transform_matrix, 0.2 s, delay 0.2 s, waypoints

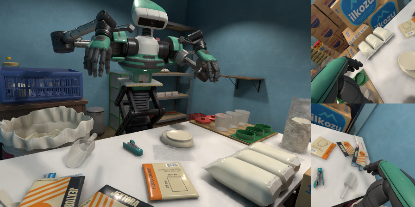R 514 -401 1032, 0 1 -100, 87 -49 0, 96, tips 15 -12 123, 21 106 124, 4 106 125, -13 107 122, -28 104 102. L 540 66 1021, 0 1 -100, -100 0 0, 96, tips 15 12 123, 21 -106 124, 4 -106 125, -13 -107 122, -28 -104 102. Base. Camera 1206 -569 1083, -85 49 -22, 48 87 7
right matrix: 0.492 0.871 0.004 0.514 0.870 -0.492 0.014 -0.401 0.014 -0.004 -1.000 1.032; gripper: 0.096; thumb: 0.015 -0.012 0.123; index: 0.021 0.106 0.124; middle: 0.004 0.106 0.125; ring: -0.013 0.107 0.122; little: -0.028 0.104 0.102
left matrix: -0.002 -1.000 -0.002 0.540 -1.000 0.002 0.005 0.066 -0.005 0.002 -1.000 1.021; gripper: 0.096; thumb: 0.015 0.012 0.123; index: 0.021 -0.106 0.124; middle: 0.004 -0.106 0.125; ring: -0.013 -0.107 0.122; little: -0.028 -0.104 0.102
base: 0.000 0.000 0.000

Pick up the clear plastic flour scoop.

right matrix: 0.492 0.871 0.006 0.511 0.871 -0.492 0.005 -0.393 0.007 0.003 -1.000 1.035
left matrix: 0.000 -1.000 -0.001 0.538 -1.000 0.000 0.000 0.075 0.000 0.001 -1.000 1.021
base: -0.001 0.004 0.000
